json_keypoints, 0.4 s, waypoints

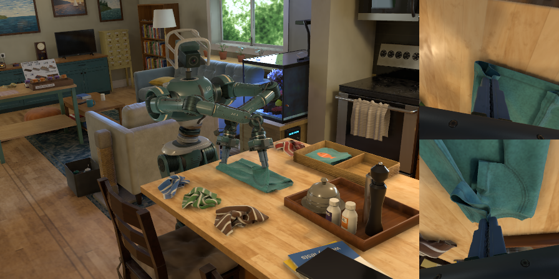R 645 -12 88, 45 -15 -88, 7 99 -13, 4. L 390 -53 42, 13 -38 -92, 5 92 -38, 2. Base. Camera 1938 -1211 843, -77 54 -33, 58 81 -5
{"right": {"points": [590.4, 5.5, 193.5, 644.1, -24.1, 89.7, 645.7, -0.8, 86.6]}, "left": {"points": [374.0, -7.4, 151.6, 390.3, -42.9, 37.6, 389.2, -63.2, 45.8]}, "base": [0.0, 0.0, 0.000]}

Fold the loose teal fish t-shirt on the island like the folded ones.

{"right": {"points": [585.3, 44.2, 143.4, 643.7, 8.4, 44.2, 646.1, 31.2, 40.0]}, "left": {"points": [375.0, 17.1, 133.4, 390.8, -31.6, 24.3, 389.4, -49.7, 34.2]}, "base": [0.1, -0.1, 0.000]}
